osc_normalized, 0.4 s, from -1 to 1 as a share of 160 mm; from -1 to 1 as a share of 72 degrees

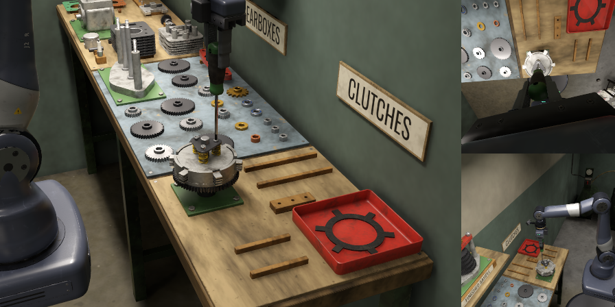R 469 98 301, -1 0 -100, 20 -98 0, 31. Base. Camera 83 -880 715, 33 79 -51, 92 -39 0

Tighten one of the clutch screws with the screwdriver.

[-0.010, -0.013, -0.001, -0.006, -0.008, -0.707, 0.61, 0.000, 0.000, 0.000]
